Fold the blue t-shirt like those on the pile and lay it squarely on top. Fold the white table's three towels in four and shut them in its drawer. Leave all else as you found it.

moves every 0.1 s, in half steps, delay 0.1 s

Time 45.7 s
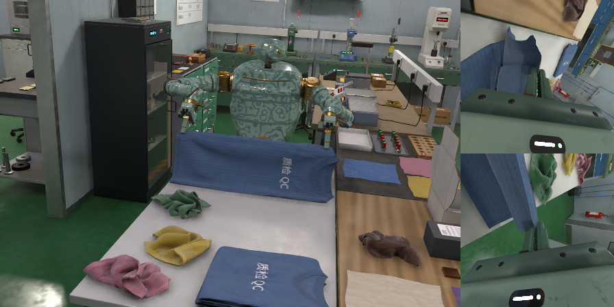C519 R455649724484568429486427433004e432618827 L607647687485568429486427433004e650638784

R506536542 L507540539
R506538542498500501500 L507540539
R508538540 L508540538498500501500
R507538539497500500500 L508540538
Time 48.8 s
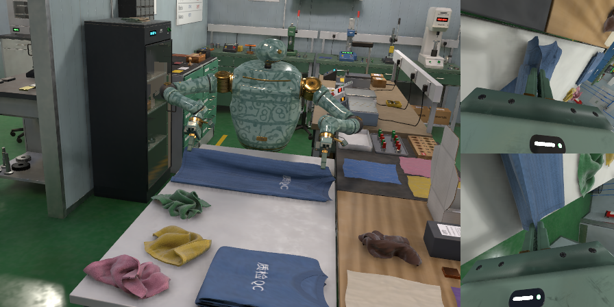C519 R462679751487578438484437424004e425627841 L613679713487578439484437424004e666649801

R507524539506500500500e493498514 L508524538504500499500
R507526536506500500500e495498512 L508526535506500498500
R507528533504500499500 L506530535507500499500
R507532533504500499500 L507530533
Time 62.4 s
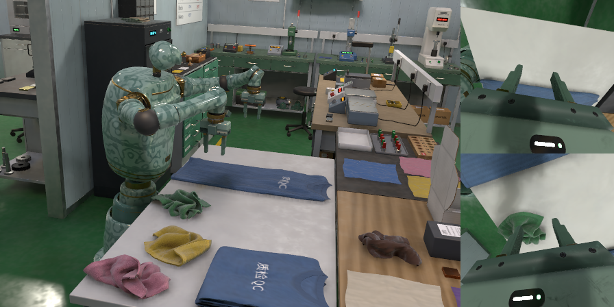C519 R493649661500600500595500470059e435608622 L536648799500600500595500470058e499617857

B508477502
B503489501
hold
hold
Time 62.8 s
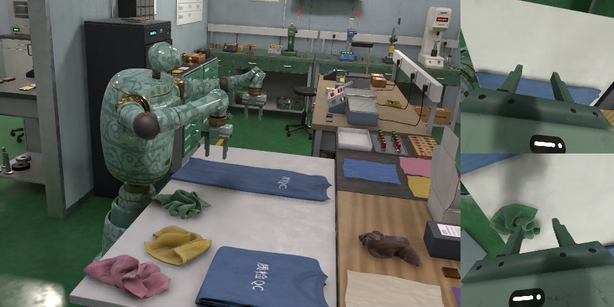C519 R494649655500600500595500470059e436608615 L537648793500600500596500470058e499617851

hold
hold
hold
hold
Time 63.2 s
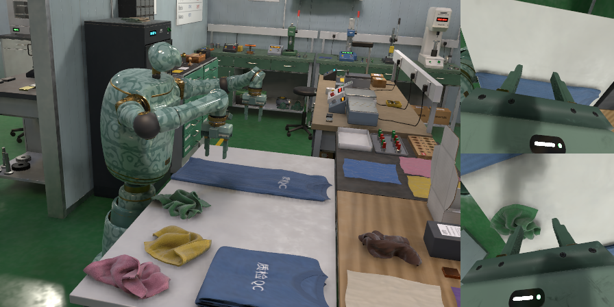C519 R494649656500600500595500470059e436608616 L537648794500600500595500470058e499617851

hold
hold
hold
hold
R500500506503500500500
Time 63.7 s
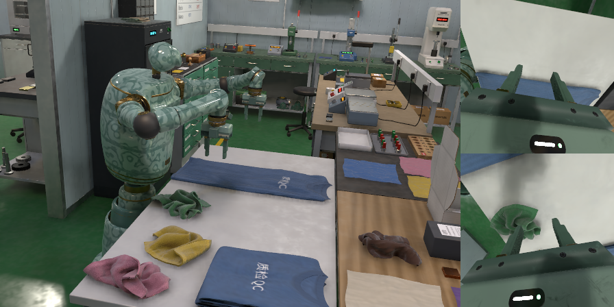C519 R494648656500600500595500470059e436608616 L537648794500600500596500470058e499617851

R500500513506498498500
R503502519510496497500
R503502526513496497500e500502500
R504502533517498499500
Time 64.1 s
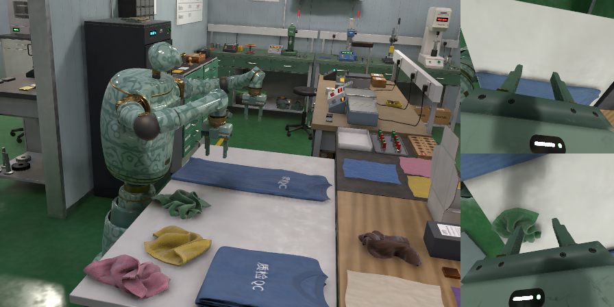C519 R494649659501600505596500472059e436609615 L537648794500600500596500470058e499617851

R505498543523498496500e500502500
R506498550527496495500e499508498
R506494557532498494500e500506500
R506490566536500496500e499510498
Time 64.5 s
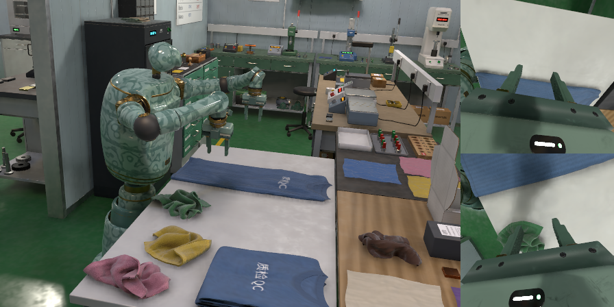C519 R496649668504598522597502474059e436609615 L537648794500600500595500470058e499617851

R505482571540502495500e499512498
R506474579546504495500e499516498
R507464583553508497500e495514497
R507452586557512499500e496512498
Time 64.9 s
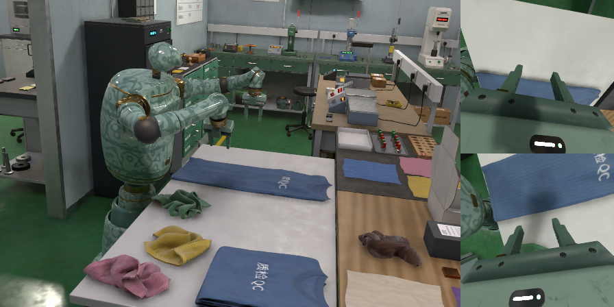C519 R498645683507587549596507473059e436612615 L537648794500600500596500470058e499617851

R510440586562516502500e495518497
R514426582566520507500e500518500
R521412571570524512500e495518497
R528400558574528516500e495518497
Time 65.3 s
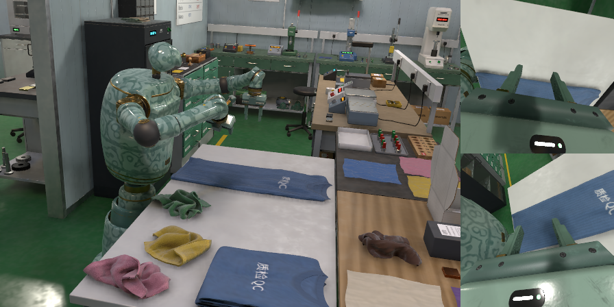C519 R501632701514558580592522468059e436614615 L537648794500600500596500470058e499617851

R535394541576534522500e492520496
R545390522579538528500e493520498
R555392500580542532500e493520498
R567404477580544539500e493522498
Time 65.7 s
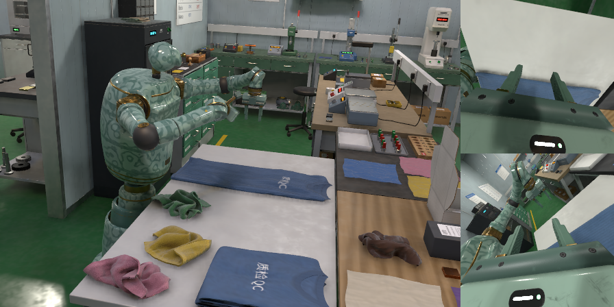C519 R511607707534508594574559468059e435619615 L537648794500600500595500470058e499617851

R578420456580546548500e493524498
R584442435579548554500e494524500
R585470418576550559500
R580496406575548565500
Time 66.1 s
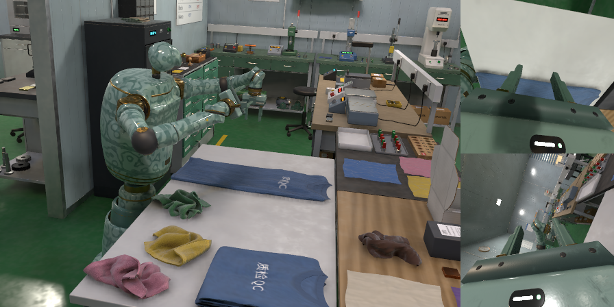C519 R525596697562480576543589488059e434621615 L537648794500600500595500470058e499617851

R560506407577540566500
R533506415580530566500e485526497
R514512430578522565500e486524499
R516548460562516568500e498516501
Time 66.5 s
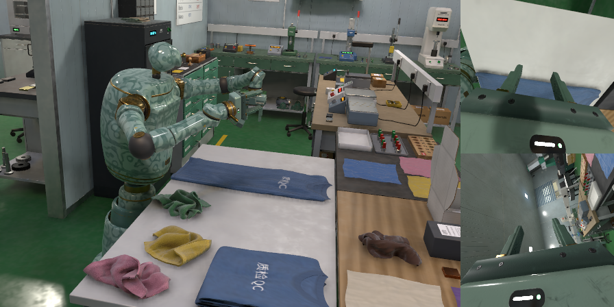C519 R536596679587482545501594535059e432626614 L537648794500600500595500470058e499617851

R524598501537510571500e519504507
R523640533513502575500e534494513
R504656549501496575500
R481654552494492576500
